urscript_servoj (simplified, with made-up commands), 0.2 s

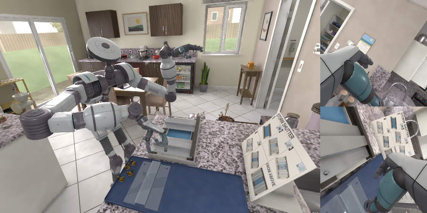R joints 116 60 -98 121 45 -63 27, 724 -250 129, 30 -40 -86, 81 59 1, 47, tips 21 12 153, 21 103 155, 9 55 93. L joints 72 33 8 135 17 -95 83, 654 374 563, 90 -35 -24, -42 -85 -33, 119, tips 21 14 152, 30 -130 154, 6 -130 154. Torso joints 480. Base. Camera 1141 -798 731, -52 74 -44, 83 56 -5
right: servoj([2.0171, 1.0517, -1.7064, 2.1101, 0.7818, -1.1069, 0.4721])
right: rq_move(155)
right: set_thumb([0.021, 0.012, 0.153])
right: set_index([0.021, 0.103, 0.155])
right: set_middle([0.009, 0.055, 0.093])
left: servoj([1.2591, 0.5787, 0.1410, 2.3503, 0.3036, -1.6618, 1.4454])
left: rq_move(0)
left: set_thumb([0.021, 0.014, 0.152])
left: set_index([0.030, -0.130, 0.154])
left: set_middle([0.006, -0.130, 0.154])
set_torso([0.480])
set_base([0.000, 0.000, 0.0000])

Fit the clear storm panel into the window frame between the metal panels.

right: servoj([2.0179, 1.0906, -1.7128, 2.0709, 0.7666, -1.1512, 0.5299])
right: rq_move(156)
right: set_index([0.021, 0.104, 0.154])
right: set_middle([0.009, 0.054, 0.092])
left: servoj([1.2632, 0.5793, 0.1397, 2.3499, 0.3031, -1.6638, 1.4458])
set_base([0.000, 0.000, 0.0002])
